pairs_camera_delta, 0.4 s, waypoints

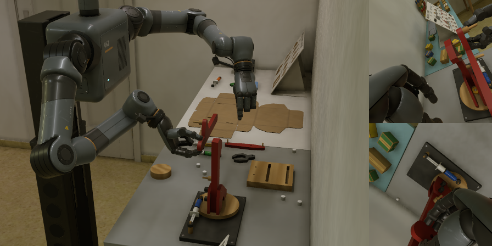R 41 63 1425, 96 10 -25, 2 90 43, 22, tips 16 28 123, 25 66 124, 6 66 125, -14 43 56. L 187 -33 1553, 2 91 41, -10 -41 91, 13, tips 17 -26 123, 25 -67 125, 6 -44 75, -13 -40 67. Base. Camera 907, -1 -91 -41

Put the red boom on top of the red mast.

R: position x=+4 y=+0 z=+0 rotation rx=+0.9 ry=-0.2 rz=+0.3 grip=-15 thumb thumb_x=+4 thumb_y=+30 thumb_z=-12 index index_x=-1 index_y=-16 index_z=-5 middle middle_x=+0 middle_y=-17 middle_z=-7 ring ring_x=+0 ring_y=+0 ring_z=+0 | L: position x=+0 y=+0 z=+0 grip=+1 thumb thumb_x=+0 thumb_y=+0 thumb_z=+0 index index_x=+0 index_y=+0 index_z=+0 middle middle_x=+0 middle_y=+0 middle_z=+0 ring ring_x=+0 ring_y=+0 ring_z=+0 | base forward=+0 left=+0 turn_left=+0.0
